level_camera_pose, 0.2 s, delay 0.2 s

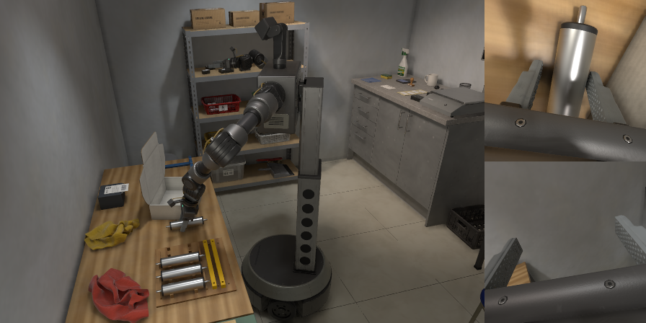R -201 429 2238, -99 7 16, 16 3 99, 110. L -306 941 1282, -36 93 8, -21 -17 96, 52. Base. Camera 964, -2 45 90, 100 4 0
R450607809401507516516503599110 L424735571464593508479483596052 B500500500

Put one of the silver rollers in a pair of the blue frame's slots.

R450607810 L428736570464593507479484597052
